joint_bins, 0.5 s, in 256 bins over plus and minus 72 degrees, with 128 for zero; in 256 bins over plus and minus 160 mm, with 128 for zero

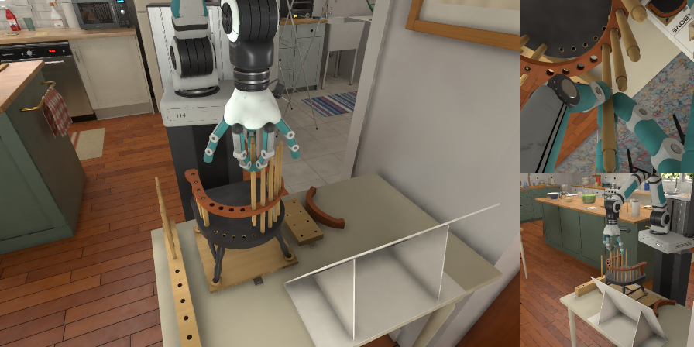R joints -15 12 111 -1 55 20, 529 122 357, 4 -1 -100, 100 -7 4, 3, tips 0 -9 145, 90 -29 145, 6 8 146, -5 8 146, -89 -29 145. Torso joints 712. Base. Camera 996 66 662, -81 12 -58, 15 99 0

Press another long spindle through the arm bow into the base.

128 134 132 128 118 128 26 128 128 128 128 128 128 128 128 128 128 128 128 128 128 128 128 128 128 128
